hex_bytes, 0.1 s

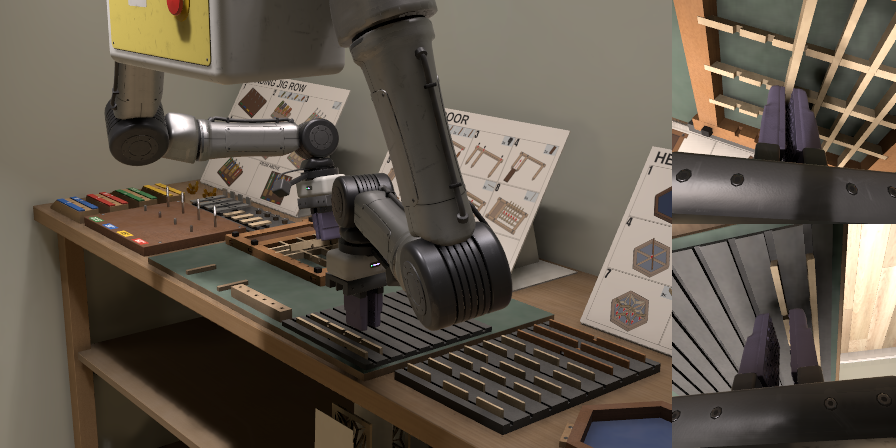R 36 520 1361, 0 100 1, -81 1 -59, 13. L -17 517 1787, 13 97 -22, -57 26 78, 4. Base. Camera 581, 0 27 96, 100 1 0

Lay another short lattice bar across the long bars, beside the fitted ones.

800800800800800800DD5800800800800800800FFD800800800
